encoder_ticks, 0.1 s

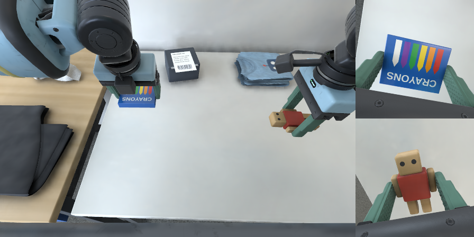R joints 140 59 -105 122 100 -86 -25, 429 -262 939, 0 1 -100, 100 -5 0, 60. L joints 126 31 -90 111 81 -89 80, 507 101 940, 26 0 -96, -1 -100 0, 89. Torso joints 369. Base. Head 0 54. Camera 200 0 1260, 58 0 -81, 0 -100 0
3637,2715,858,3441,3188,1065,1765,60,3477,2402,1028,3313,2967,1039,2956,89,369,0,0,2048,2049,2667

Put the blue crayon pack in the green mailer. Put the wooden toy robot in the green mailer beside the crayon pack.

3634,2713,861,3434,3190,1064,1745,56,3481,2401,1028,3335,2976,1035,2971,85,369,0,0,2048,2049,2667
